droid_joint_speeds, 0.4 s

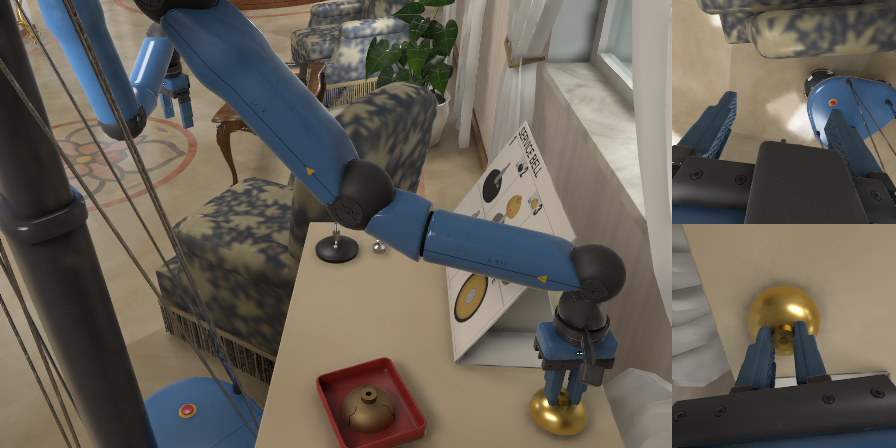R joints 63 36 50 0 -85 -111, 333 -711 51, 0 0 -100, -74 67 0, 23. L joints 42 10 104 0 -115 -42, 384 484 134, 0 0 -100, 0 -100 0, 94. Torso joints 745. Base. Camera -293 -934 738, 55 63 -54, 74 -67 -4

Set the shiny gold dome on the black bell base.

[0.08, -0.59, 1.20, 0.00, -0.60, -0.25, 1.00, 0.00, 0.00, 0.00, 0.00, 0.00, 0.00, 0.00, 0.000, 0.000, 0.000, 0.000]
